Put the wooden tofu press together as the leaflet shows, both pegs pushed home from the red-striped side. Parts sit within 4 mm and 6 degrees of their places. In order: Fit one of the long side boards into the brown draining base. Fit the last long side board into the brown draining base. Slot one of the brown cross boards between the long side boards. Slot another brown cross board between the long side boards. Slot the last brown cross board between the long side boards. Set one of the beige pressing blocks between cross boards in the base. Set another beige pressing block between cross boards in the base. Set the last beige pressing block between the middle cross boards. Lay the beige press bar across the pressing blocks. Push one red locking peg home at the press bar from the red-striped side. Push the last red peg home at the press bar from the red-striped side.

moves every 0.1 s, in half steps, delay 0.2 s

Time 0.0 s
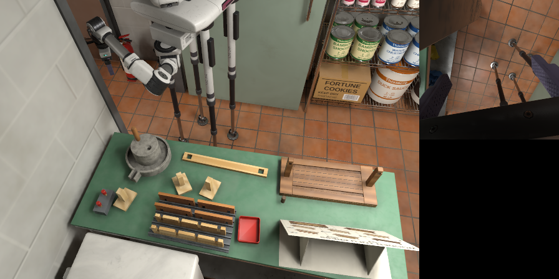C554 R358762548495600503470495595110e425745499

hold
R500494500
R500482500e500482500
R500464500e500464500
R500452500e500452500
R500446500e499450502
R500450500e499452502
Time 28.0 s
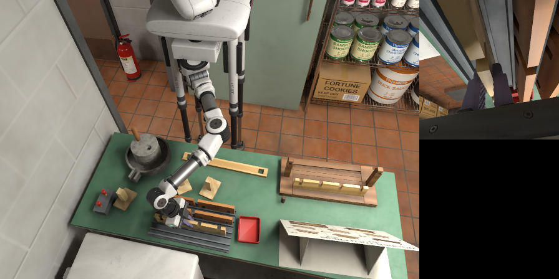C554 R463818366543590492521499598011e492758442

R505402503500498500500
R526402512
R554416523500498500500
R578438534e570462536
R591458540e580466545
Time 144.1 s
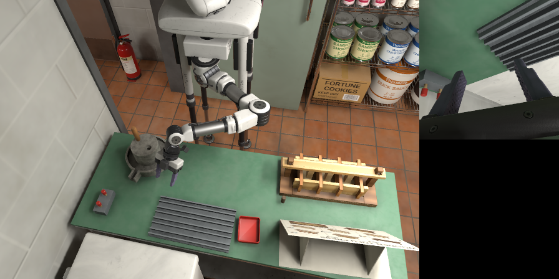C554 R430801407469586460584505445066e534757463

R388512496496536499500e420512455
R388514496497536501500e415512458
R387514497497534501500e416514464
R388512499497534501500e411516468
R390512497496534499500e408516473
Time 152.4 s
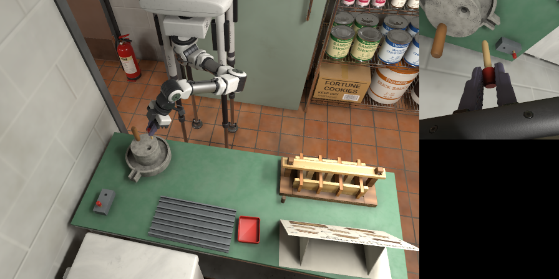C554 R423758441447582480550511414017e511753507

R543502478514466512500
R543502478514466512500
R545504479514466512500
R545504482513466513500
R545502482513466513500e521504523
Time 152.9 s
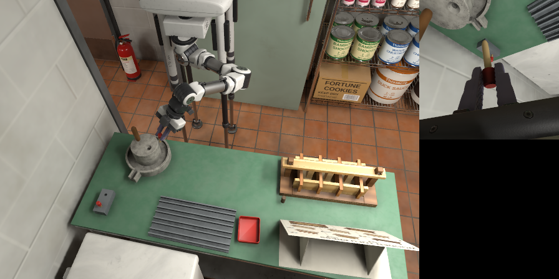C554 R435759435445579473573530438017e517754513

R547502483513466513500e517496521
R547502483513468513500e520500525
R549504484513468513500
R549504484515466514500
R548504486515466514500
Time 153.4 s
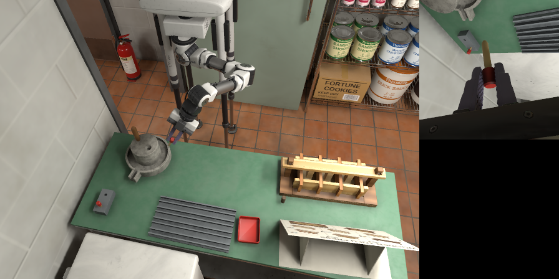C554 R446759431445576467582544464017e522755517

R549504487513468516500
R551504488513468516500e517502525
R553504489513468516500
R552502491512468515500
R552504491512468515500
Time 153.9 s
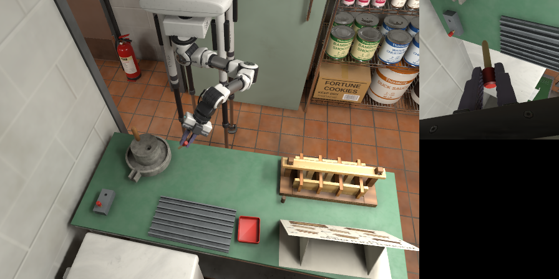C554 R461760427445573459580560500017e527756524

R552506491513468516500
R553506492512468518500
R554504495512468518500e513500523
R555504496512468518500e515494529
R554504497512468518500e512500522
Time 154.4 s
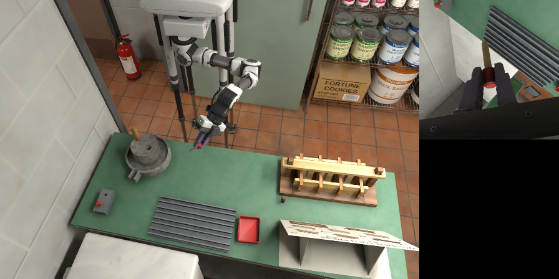C554 R473761424447570453568569526017e530758529

R554506497512468518500e512506525
R554506497512468518500
R556506498511468519500
R557506501511468519500
R557506501511468519500
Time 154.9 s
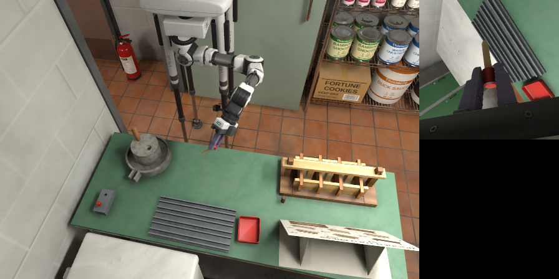C554 R488763424450568446544573552017e533759536

R557506501511470519500e510500525
R557506504508470520500e511500531
R556506506508468520500
R558508507510468521500
R558506507510470521500
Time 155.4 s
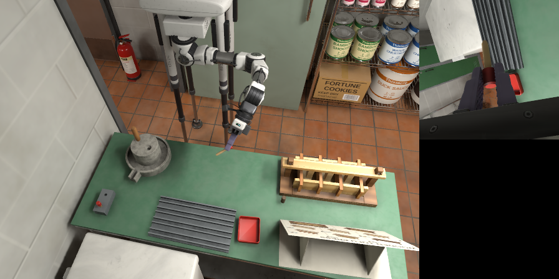C554 R503764424454565439513573567017e536760543

R558508510510470521500
R557508511509470523500e509500527
R557508511507470522500
R559506512507468522500
R558508514507470522500
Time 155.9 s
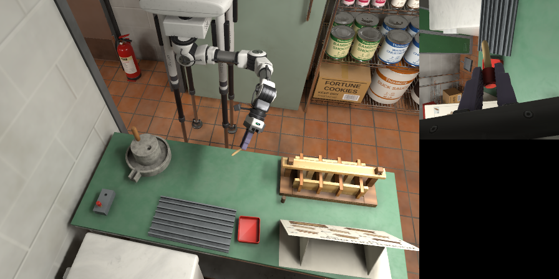C554 R520766427460561432476564572017e539762551

R559508515507470522500
R558508517506470523500
R557508518506470523500e505502529
R556508520506470523500e505498529
R558508521506470523500e504502527
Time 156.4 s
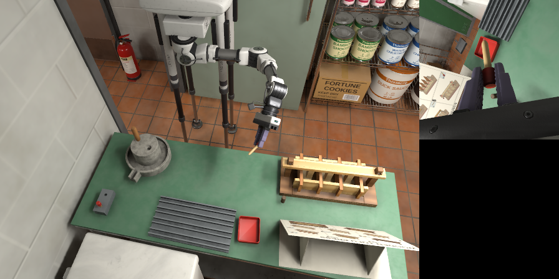C554 R536768431467559426444551565017e540764558

R558508521505470525500e503504528
R558510524505470525500e503506528
R558508524503472524500e502504530
R557510526503472524500
R556514527505470525500
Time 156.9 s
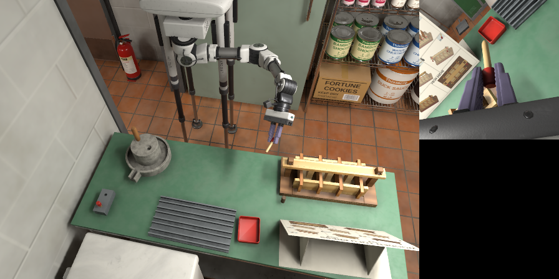C554 R551770437475556421419532548017e541764566

R557512530502470525500
R556516532503470524500
R554536531502472523500
R549558527503476521500e500524526
R535580520502484516500e498538521
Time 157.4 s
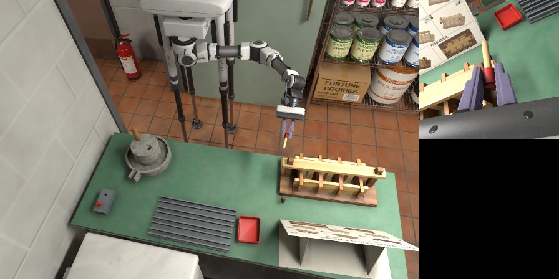C554 R566774445484554417404510525017e541767573

R518586512500490507500e497544515
R507576504501496503500e496540509
R502550501e498522503
R500524500
hold
